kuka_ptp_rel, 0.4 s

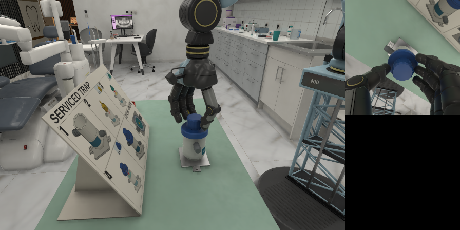R joints -7 35 -13 98 10 48 66, 749 -35 966, 0 0 -100, 23 -97 0, 54, tips 0 -40 176, 30 37 178, 0 38 178, -30 37 178. Torso joints 493. Camera 1037 428 1245, -38 -81 -45, -90 43 -1

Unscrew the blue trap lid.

PTP_REL {A1 -7.43, A2 1.57, A3 -10.30, A4 -0.06, A5 7.71, A6 1.42, A7 35.49}
